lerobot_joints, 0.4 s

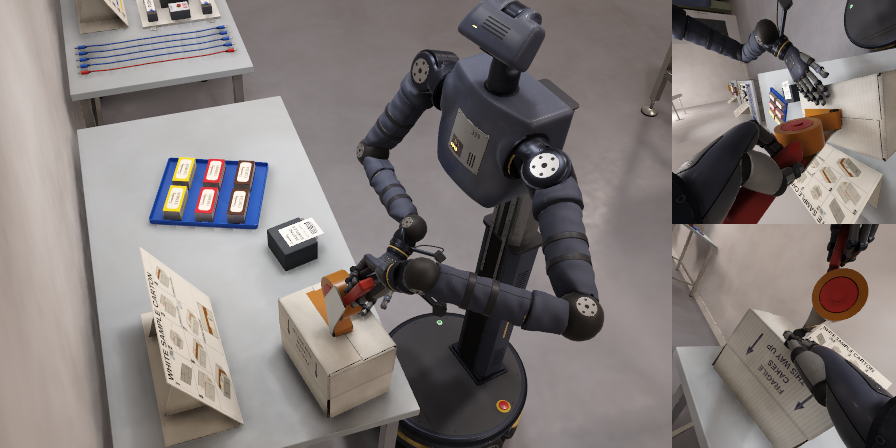R joints 20 20 -81 109 -32 -62 70, 387 74 151, 37 17 -91, 83 39 41, 29, tips 56 103 74, 26 141 101, 4 154 102, -17 145 98, -40 123 85. L joints 60 64 -59 112 105 -54 -108, 529 185 398, 72 -28 -64, 52 82 23, 10, tips 31 -34 123, 15 -62 125, 5 -55 123, -8 -34 104, -22 -20 79. Torso joints 870. Base. Camera 1052 1057 1648, -34 -62 -71, -89 46 2
{"right_j1.pos": 20.0, "right_j2.pos": 20.2, "right_j3.pos": -80.7, "right_j4.pos": 109.1, "right_j5.pos": -32.3, "right_j6.pos": -62.0, "right_j7.pos": 70.0, "right_grip.pos": 30, "right_thumb_x.pos": 55.9, "right_thumb_y.pos": 103.5, "right_thumb_z.pos": 74.1, "right_index_x.pos": 26.3, "right_index_y.pos": 140.5, "right_index_z.pos": 100.7, "right_middle_x.pos": 4.1, "right_middle_y.pos": 153.7, "right_middle_z.pos": 101.9, "right_ring_x.pos": -17.4, "right_ring_y.pos": 144.7, "right_ring_z.pos": 97.8, "right_little_x.pos": -40.1, "right_little_y.pos": 122.7, "right_little_z.pos": 85.4, "left_j1.pos": 60.3, "left_j2.pos": 64.1, "left_j3.pos": -59.4, "left_j4.pos": 111.6, "left_j5.pos": 104.5, "left_j6.pos": -54.1, "left_j7.pos": -108.1, "left_grip.pos": 10, "left_thumb_x.pos": 30.8, "left_thumb_y.pos": -33.8, "left_thumb_z.pos": 122.7, "left_index_x.pos": 15.2, "left_index_y.pos": -62.2, "left_index_z.pos": 125.4, "left_middle_x.pos": 4.7, "left_middle_y.pos": -55.1, "left_middle_z.pos": 123.0, "left_ring_x.pos": -7.7, "left_ring_y.pos": -34.1, "left_ring_z.pos": 104.2, "left_little_x.pos": -22.1, "left_little_y.pos": -19.5, "left_little_z.pos": 78.5, "t1.pos": 869.9, "forward.pos": 0.0, "left.pos": 0.0, "turn_left.pos": 0.0}

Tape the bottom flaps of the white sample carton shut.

{"right_j1.pos": 20.1, "right_j2.pos": 23.1, "right_j3.pos": -79.8, "right_j4.pos": 110.4, "right_j5.pos": -31.5, "right_j6.pos": -60.4, "right_j7.pos": 70.2, "right_grip.pos": 30, "right_thumb_x.pos": 56.7, "right_thumb_y.pos": 103.3, "right_thumb_z.pos": 74.1, "right_index_x.pos": 26.6, "right_index_y.pos": 143.4, "right_index_z.pos": 96.8, "right_middle_x.pos": 4.9, "right_middle_y.pos": 152.9, "right_middle_z.pos": 102.7, "right_ring_x.pos": -17.5, "right_ring_y.pos": 144.6, "right_ring_z.pos": 97.9, "right_little_x.pos": -40.1, "right_little_y.pos": 122.6, "right_little_z.pos": 85.5, "left_j1.pos": 56.2, "left_j2.pos": 70.7, "left_j3.pos": -55.6, "left_j4.pos": 106.4, "left_j5.pos": 114.4, "left_j6.pos": -57.7, "left_j7.pos": -121.3, "left_grip.pos": 0, "left_thumb_x.pos": 11.6, "left_thumb_y.pos": -59.9, "left_thumb_z.pos": 111.3, "left_index_x.pos": 19.9, "left_index_y.pos": -37.7, "left_index_z.pos": 115.2, "left_middle_x.pos": 4.6, "left_middle_y.pos": -52.1, "left_middle_z.pos": 121.4, "left_ring_x.pos": -4.9, "left_ring_y.pos": -29.2, "left_ring_z.pos": 97.8, "left_little_x.pos": -20.5, "left_little_y.pos": -19.2, "left_little_z.pos": 77.7, "t1.pos": 869.8, "forward.pos": -0.1, "left.pos": 0.0, "turn_left.pos": 0.0}
